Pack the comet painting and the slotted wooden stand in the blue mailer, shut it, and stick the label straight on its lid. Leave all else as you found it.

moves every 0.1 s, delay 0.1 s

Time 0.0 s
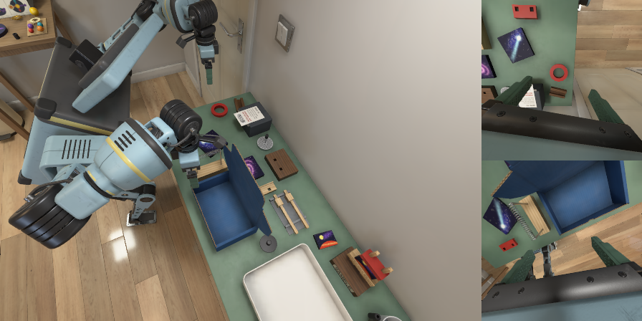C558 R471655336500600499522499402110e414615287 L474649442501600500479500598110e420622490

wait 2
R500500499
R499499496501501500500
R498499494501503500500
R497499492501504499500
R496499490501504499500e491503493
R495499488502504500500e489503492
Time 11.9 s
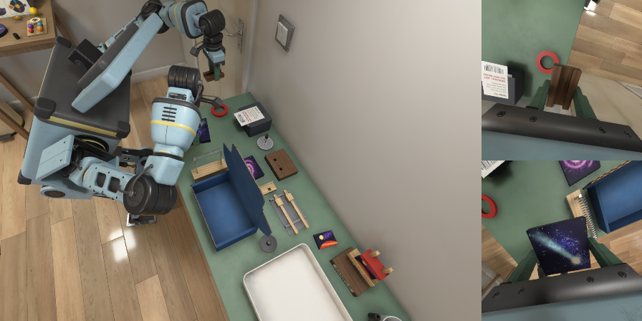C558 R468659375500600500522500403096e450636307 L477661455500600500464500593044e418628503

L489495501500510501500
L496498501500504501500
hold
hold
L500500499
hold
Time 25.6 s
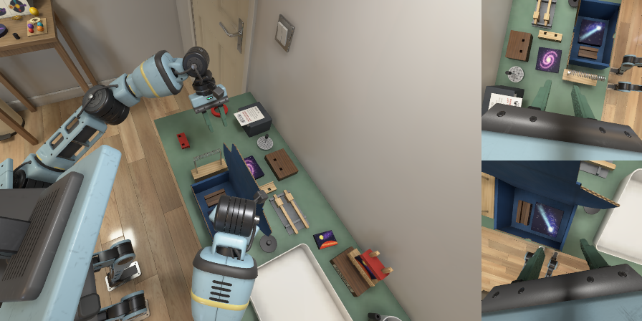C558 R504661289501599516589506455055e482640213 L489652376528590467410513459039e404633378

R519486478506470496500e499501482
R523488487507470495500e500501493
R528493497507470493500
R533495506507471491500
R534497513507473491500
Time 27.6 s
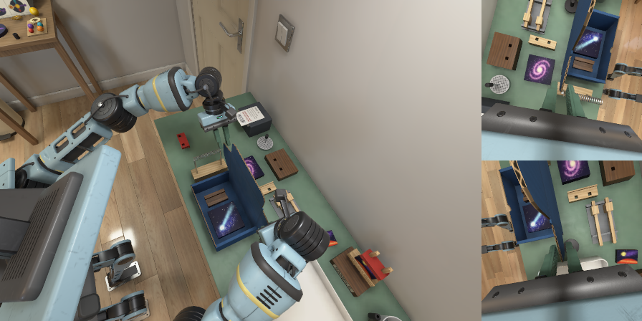C558 R527665296485594531590500544018e480643234 L495662362520590462411501455017e411638373

hold
R500500499500500500482 L500500500500500500482
R500500500
hold
hold
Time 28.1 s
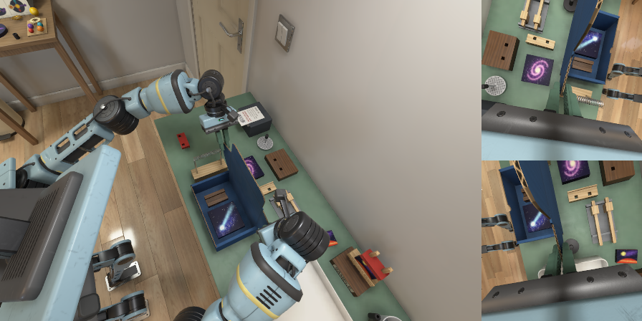C558 R527665296485594531590500544003e480643234 L495662362520590462410501456002e411638372

hold
hold
R497500499500508500500 L497500499500492500500
R494499498501516499500e509505468 L495500497500484500500e479491521
R493499498501519500500 L493500495500482500500
R493499498500519500500 L493500495499481501500
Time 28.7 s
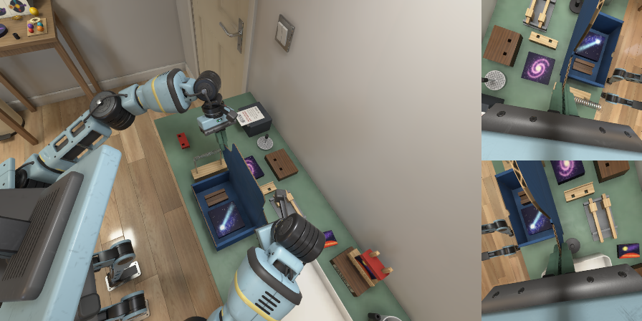C558 R525664295492594533597499526002e483645224 L493662360527590467420502440002e404635379

R494500500500518501500 L494501495499481501500
R494500500501519501500 L494501494500482501500
R494500500501519500500 L494500493500482501500e490502510
R494499501500519500500 L495500493500481501500e494506509
R494499502500519501500 L496501494499481501500e495503506
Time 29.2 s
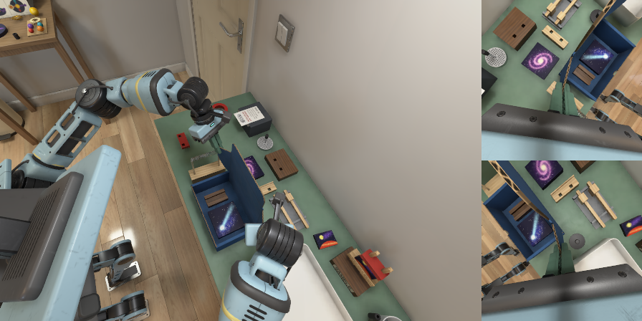C558 R522665294503594534600499494002e484646216 L490662357536590477443501418002e397634385

R494500502501519500500 L496501493499482501500e497503504
R494500502501519500500 L497501492500482501500e502506502
R494500502500518501500 L498500492500481501500e501503500
R494499503500518501500 L498501492499481501500e502499498
R495500503500519500500 L498501492499482501500e504500497
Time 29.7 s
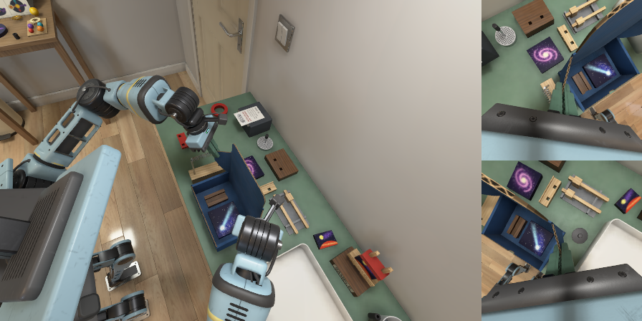C558 R519665296516594531590499457002e484644213 L488662353543590492479501402002e396635386

R495500504500519500500 L499501492500482500500e505498495
R495500504501518501500 L500501492500482500500e507500494
R495500504501518501500 L500501491499482501500e509502493
R495500505500519500500 L501501491499482500500e509498491
R494501504501519499500 L499502491500482498500e508498492
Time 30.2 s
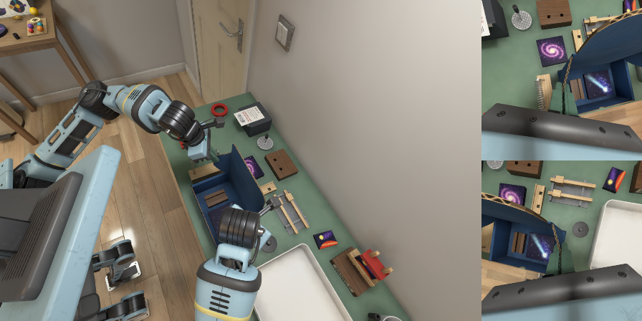C558 R516665297525594525572499430002e483642215 L488662349543590505510500401002e400634383

R493501504503518497500 L498503490501482496500e507503495
R493502503503517497500 L498503490501483495500e508502494
R493502503504517496500 L498504490501483494500e505498494
R491504501505514493500 L495507491502487491500e502503500
R488506499507510489500 L492509492504491487500e499510507
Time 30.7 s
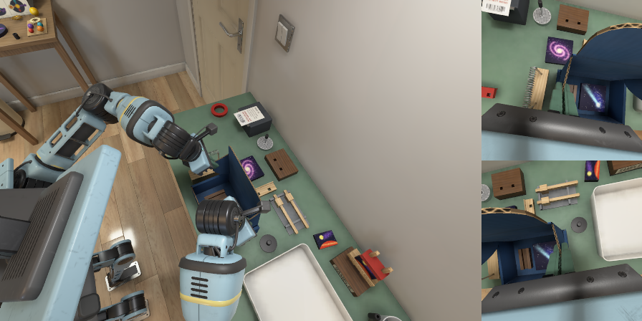C558 R512666299540589519544499410002e482640214 L487663344547585523543500410002e402634380

R488508497508507487500 L490512492505494485500e497510509
R488510496508505486500 L490513493505496484500e495506508
R488511496508502485500 L489515494506498484500
R489513496508500485500e501507485 L490516495507499484500
R491513496508500485500e501507487 L491517496507500484500
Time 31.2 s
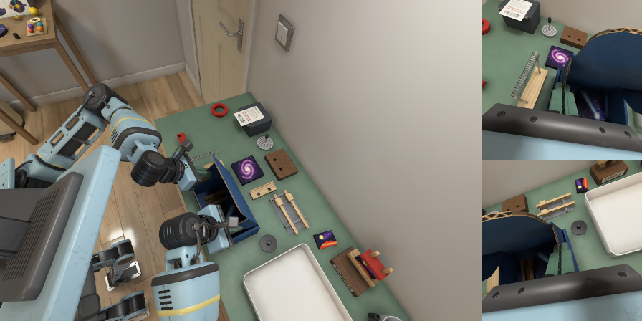C558 R506670297565570528536503407002e483643205 L481669340568564536550496413002e400638384

R491514496507500485500e502510492 L492517497507500484500
R492515496507500484500e503512494 L492519497507500484500
R494516496507500484500e503513498 L493519498507500484500e507509498
R496515496505498484500 L494518499509502486500e507507497
R497514496503497485500 L495517501510503488500e507509497
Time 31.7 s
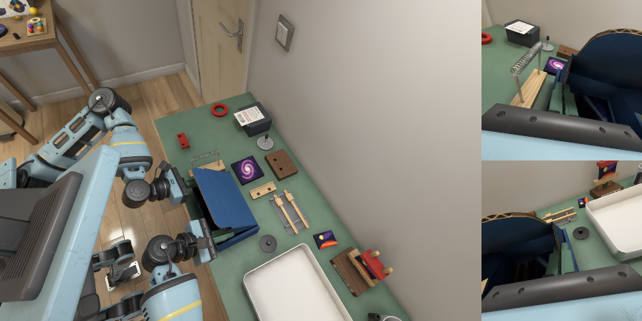C558 R501678295583541537538505408002e485649203 L477677338584533543548494412002e403642384

R498508498501498491500 L497511501506502494500
L499506501501501499500
hold
hold
R500501500500500500514
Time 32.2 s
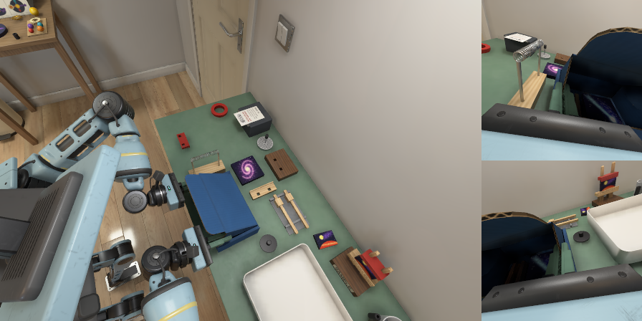C558 R500681294586531540541503409002e485651202 L476681338588521543545497411002e404644384

hold
R500501501500500501500
hold
R498499499499500501500
R484494492498500504500
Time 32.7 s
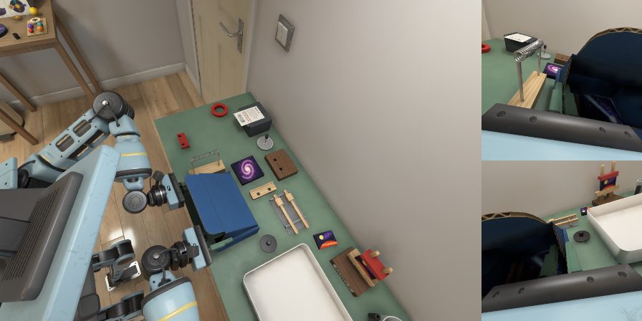C558 R500681294586532540541503409016e485651203 L476681338588521543545497411002e404644384

R472489485496500508500
R475490480495500510500e494484488
R488490478496499511494
R507480476498493512500
R521466477500486513500
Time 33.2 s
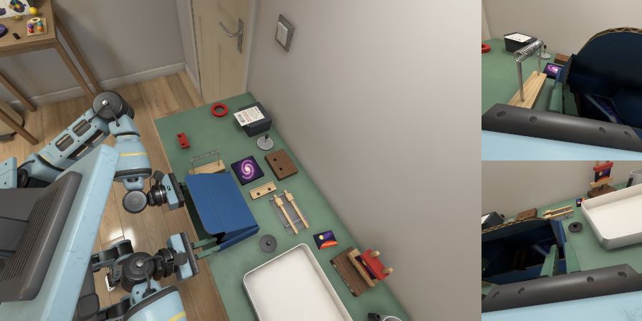C558 R491676284579547539543503410010e481646190 L476681338588521543545497411002e404644384

R519453490502482515500e482503453
R507446507503480516500e492499484
R492447525503480516500e501489509
R482455536503480515503
R473478546503480514500
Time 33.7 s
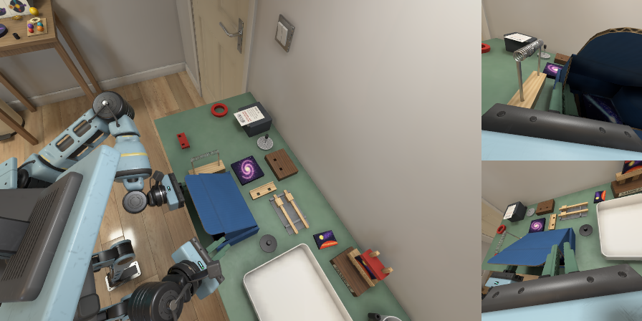C558 R494647289541565565569524432010e478643183 L476681338588521543545497411002e404644384

R467502551503481513500 L500502501
R467517548502484511496e512506536
R470522540502487509500e509508528
R477525524501492506500
R485527509
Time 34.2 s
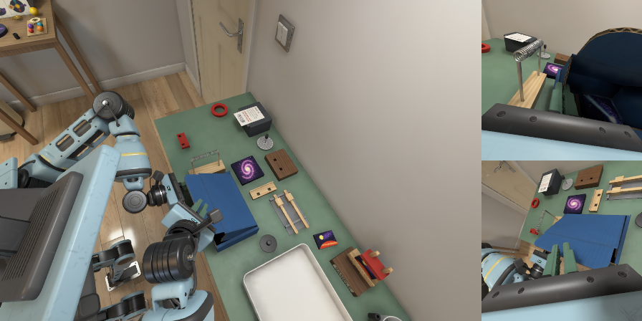C558 R477655311509568573579540453009e483646200 L476681338588521543545497411002e404644384

R492527503
R497529501
R503529502
R507526503
R507516502
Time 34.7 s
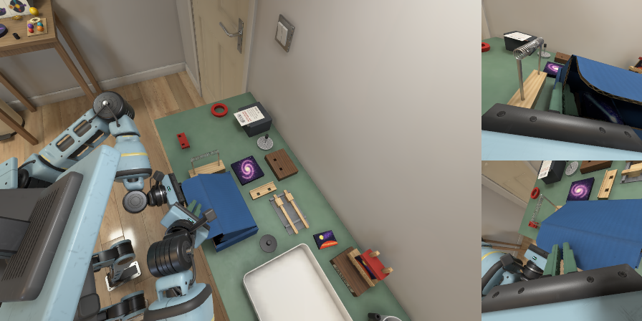C558 R476668312508567574579541454008e485653199 L476681339587523543545497411002e404644384

R504508501 L500499499500500500500
hold
R502500500
R501484499e498488501 Le500501500
R501466498500500500511e496480503
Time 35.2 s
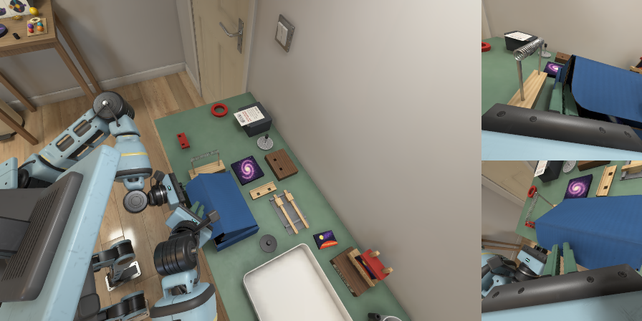C558 R477668313508567573579541454008e485651199 L476681339587523544545497411002e404644384

R508456498500499501500e496480506 L499500499
R518457497500497502540
R534478496500492506540
R546501496500487510540
R549515498500485511540
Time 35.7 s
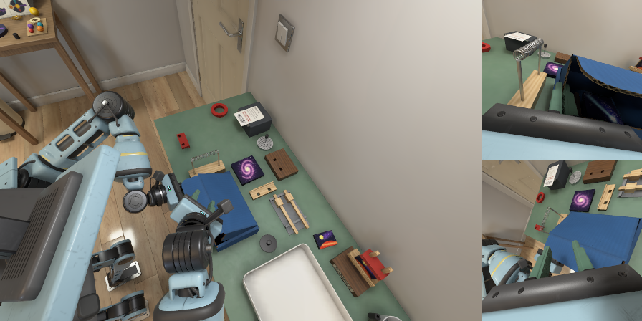C558 R487651311497568573580546460055e485650203 L476681338587522543545497411002e404644384

R546519502500485510540
R538524508500486510532
R529530515500488510500
R522534519500489509500
R515536521500490507500
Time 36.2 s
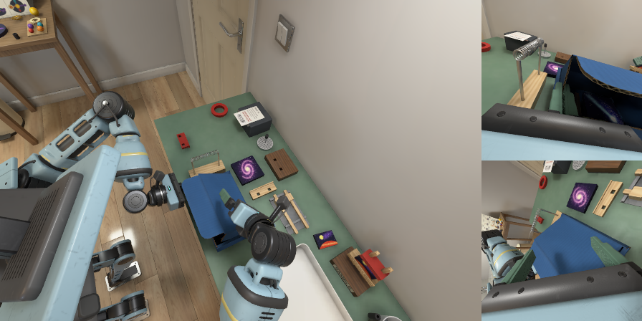C558 R508664316464564568576562481108e486660223 L476681338587523543545497411002e404644384

R507536521500492505500
R497533519e497510519
R491526514
R489519508
R492512504
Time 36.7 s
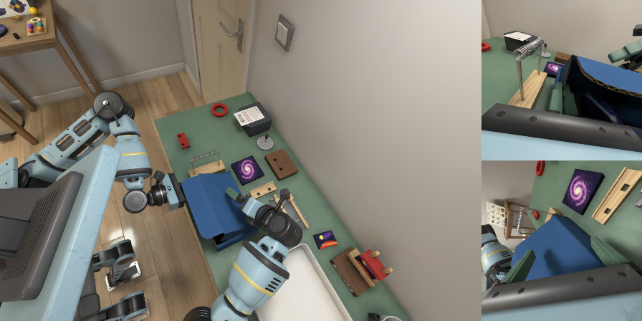C558 R507681325454562563574567488108e485666232 L476681338587523543545497411002e404644384

R496505501
R499501500500500501500
hold
hold
L500500500500500499514
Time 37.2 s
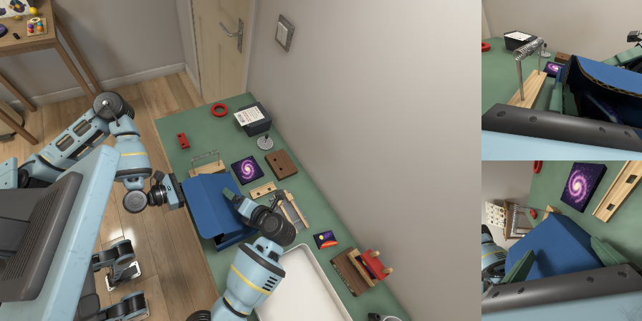C558 R506683326454562564573567488108e485668232 L476681338587523543545497411002e404644384

hold
L500500500500500500500
hold
L494498498
L481495493
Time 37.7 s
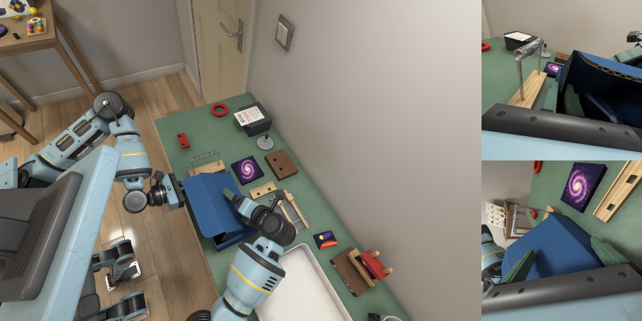C558 R506683326454562564573567488108e485668232 L476681338587522543545497411016e404644384

L474494493e498492498
L478495499e494494504
L486490511499500503500e482493513
L490476523497500508500e463486524
L492462525495500512500e455484526
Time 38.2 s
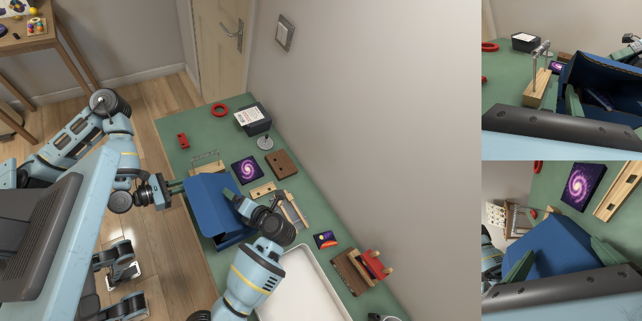C558 R506683326453562564573567488108e485668232 L465677339587526543545498411016e395639389

L493454518494501514500e463493521
L494452508493501515504e480496510
L495452499493501516500e497494499
L496462495495501513535e504492494
L497481496
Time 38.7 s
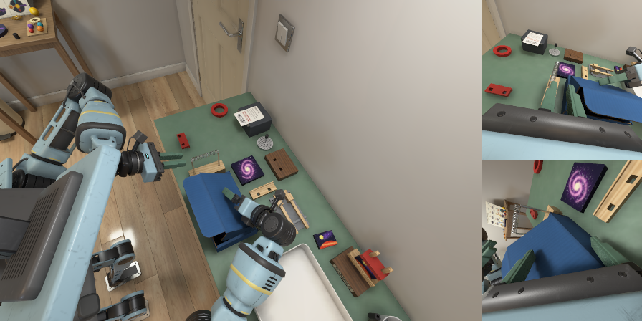C558 R506683326454562564573567488108e485668232 L462651345577553537544499410026e386635393

hold
L500500500500500500500
hold
hold
R500501500 L500501500
Re499498500 Le500499501
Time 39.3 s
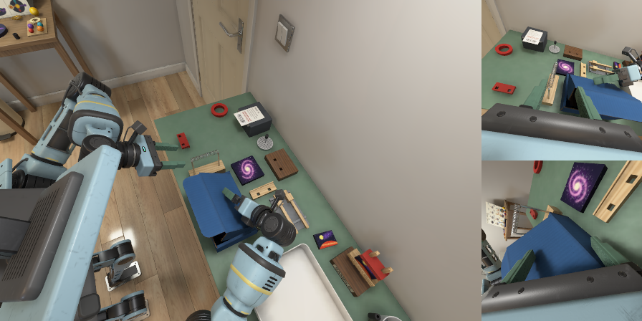C558 R506683326454562564573567488108e485668232 L461649344575556536544499410055e386635393

R500502500e498495500 L501501501e499496501
Re497493501 Le498494501
Re496493501 L500502500e499493501
Re496492502 Le498491501
Re496490502 Le498490501
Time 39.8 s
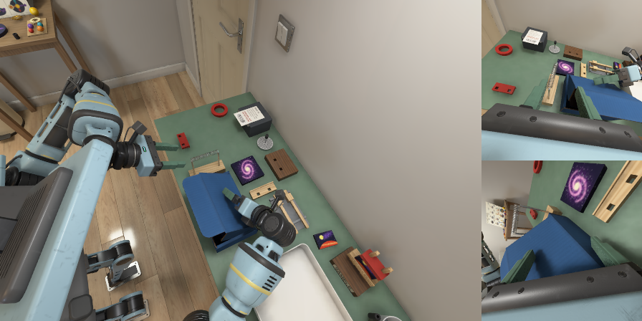C558 R506683326453561564573567488108e483664232 L461649345575555536544499410055e385631393

Re495489502 Le498490501
R501501500e495489502 L499501500e498490501
Re495490502 Le498490501
Re495490502 Le499490500
Re496490502 L500500500e499490500
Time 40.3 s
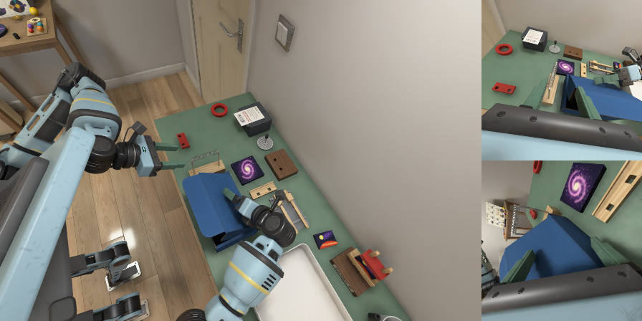C558 R506684326453562564573567488108e481658233 L461649344575555536544499410055e384625393

R500500500e496492502 Le499492500
R500500500e497494502 Le500494500
R500499500e498495501 L500499500e500495500
hold
hold
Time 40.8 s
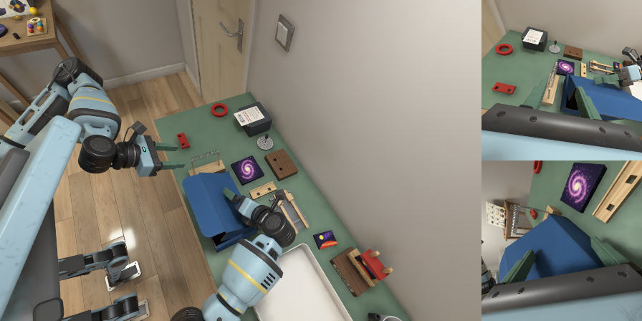C558 R506684326453562564573567488108e479655234 L461649345575556536544499410055e384622393

hold
hold
L500497477498500505509
L500495454496501511515
L503499444496501511500e540482461
L507506446497500508500
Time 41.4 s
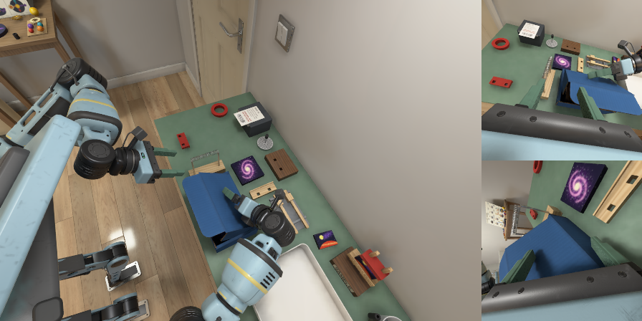C558 R506683326453562563573567488108e479655234 L461648332569564533543500410070e396617383

L511514450498500505500
L514520456
L511515470
L505508484
R499500501 L502503495
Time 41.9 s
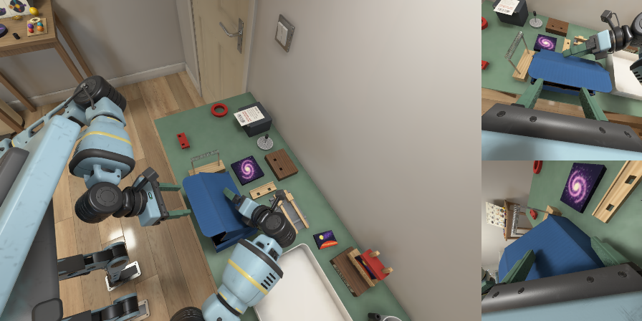C558 R506683326453562564573567488108e479655234 L468656309565569531543500410070e411618367

hold
hold
hold
R500500500499500499500 L504502502
R500500499 L509505504500500499500
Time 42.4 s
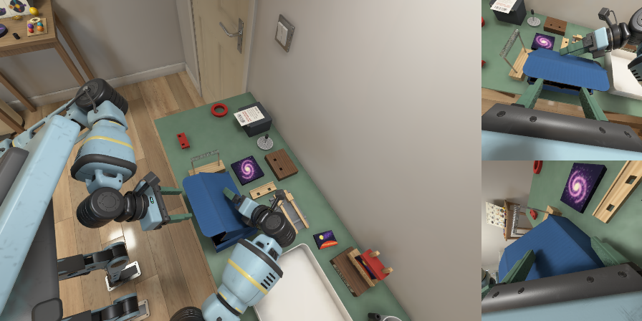C558 R506683326454562563573567488108e479655234 L469657310566569531543500410070e411619367

R500500499500500499500 L510507505
R500501499 L508509504e500502501
R499501500500500499500 L503515501502500497500
R499502500500499498500 L499522499503500494500
L501527500503501494500
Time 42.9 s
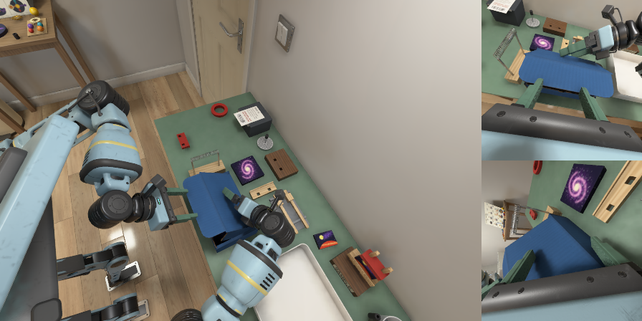C558 R506683326455563564574566488108e479655233 L471665311569564533543500410070e412622367

R500502499501498499500 L504526502502501495500
R499501499501498499500 L506523503502500495500
R499501499501499498500 L508520504502500495500
L510518505502500497500
R499501500500499499500 L511516506
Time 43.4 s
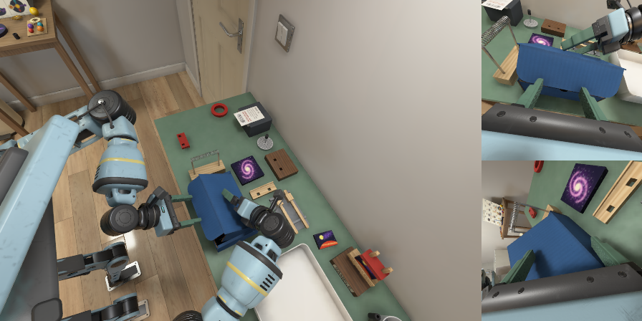C558 R505684325455563564576564491109e480655232 L474675312574558535543500409070e415629367

R499501500500498499500 L512514506498500504500e499505504
R499501500501498499500 L511511505496500508500
L508506504
L503503502499500502500
hold
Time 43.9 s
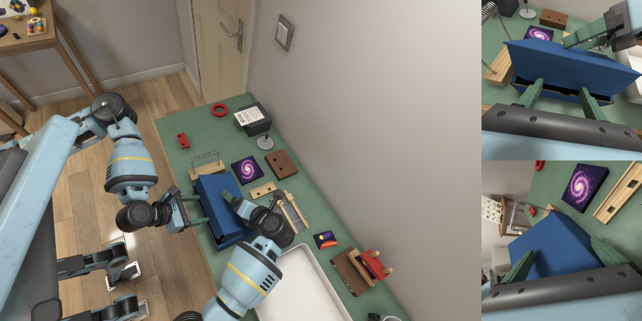C558 R505684325455562563577563493109e480655232 L478680314570564533542500409070e414631368

L501500500
L502500500499500501500
R498501498502496496500 L504504501498500505500
R497503496505493493500 L506509502496500509500
R497504495506492492500 L504510501495500511500
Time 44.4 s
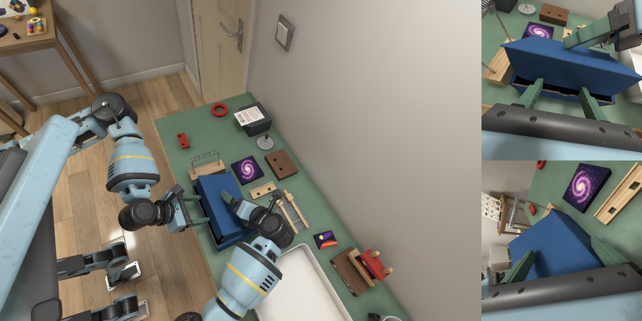C558 R504684324454562564581558501109e480656231 L479682314563571530542500409070e414632368

R497504495505492491500 L500508500495500512500
R497505495505492491500 L498506499494499512500
R498505495505492491500 L498505499494499512500
R498505495504493492500 L499503499495500510500
R499504496503494494500 L499502499497500507500
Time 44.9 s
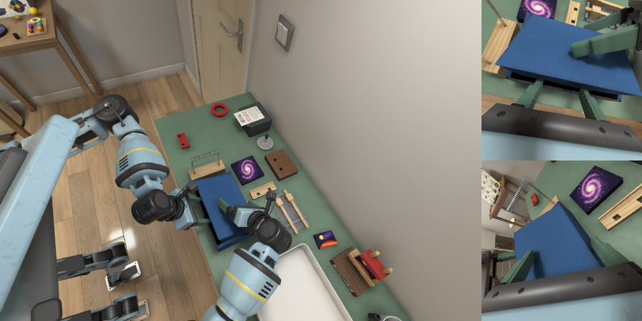C558 R503685322455562564587546517109e480659227 L478685314548585523543500410070e414634369

R499503498502496497500
L500500500499500501500
hold
hold
L495492498
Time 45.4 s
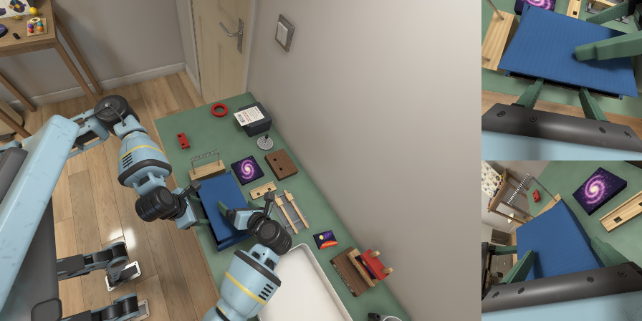C558 R503686321454562564588544521109e480659227 L478685314545587521543500409070e414635369

R500502500500499499500 L489486495
R499504501502497495500 L492489496e498488499
R498506503505494492500 Le500493498
R499506504506492491500
R499505504506491490500 L500499500
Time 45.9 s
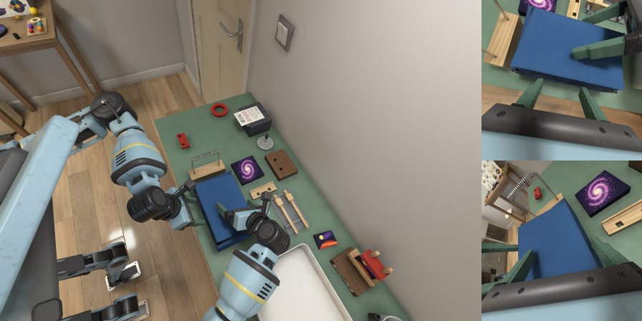C558 R503687322454562564589533532108e480660227 L475682312546586521543500410070e414631369

R498506504505491490500
R499506504506492490500
R500506504506492490500
R500505503506492491500
R499503502504495494500
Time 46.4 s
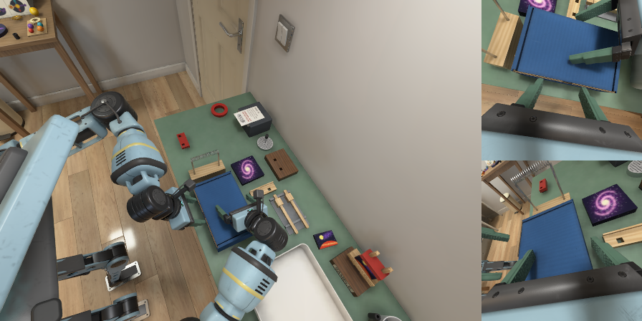C558 R502689324454562563587515548109e479662229 L475681312546587521543500410070e414631369

hold
R501504500
hold
R502502500 L500498501
R505491498 L499487504
R508477495500500498464 L500474511501501500494
